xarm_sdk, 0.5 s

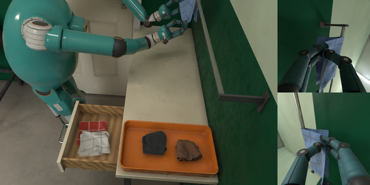R 700 -31 1120, 80 -12 58, 58 -8 -81, 0, tips 0 -5 146, 12 3 147, -12 3 147. L 733 182 1133, 79 -11 60, -59 10 80, 0, tips 0 6 146, 12 -2 147, -12 -2 147. Base. Camera 333 -1113 1760, 9 68 -72, 99 -9 4
right.set_servo_cartesian([700.1, -31.2, 1120.2, -54.5, 0.1, -98.4])
right.set_gripper_position(0)
right.move_thumb(0.0, -4.6, 146.0)
right.move_index(11.5, 3.3, 147.1)
right.move_middle(-11.5, 3.2, 146.6)
left.set_servo_cartesian([733.2, 182.4, 1133.0, 53.2, 0.7, 81.3])
left.set_gripper_position(0)
left.move_thumb(0.0, 6.2, 145.8)
left.move_index(11.5, -2.4, 147.3)
left.move_middle(-11.5, -1.5, 147.0)
base.move(0.0, 0.0, 0.0)

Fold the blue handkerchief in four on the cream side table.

right.set_servo_cartesian([659.3, -61.8, 1113.3, -65.4, 0.2, -98.3])
right.move_thumb(0.0, 19.2, 131.5)
right.move_index(11.5, -14.8, 137.5)
right.move_middle(-11.5, -13.7, 137.9)
left.set_servo_cartesian([695.5, 150.5, 1126.5, 64.1, 0.6, 81.3])
left.move_thumb(0.0, -17.2, 132.3)
left.move_index(11.5, 15.6, 137.5)
left.move_middle(-11.5, 17.4, 136.5)
base.move(0.1, 0.0, 0.0)
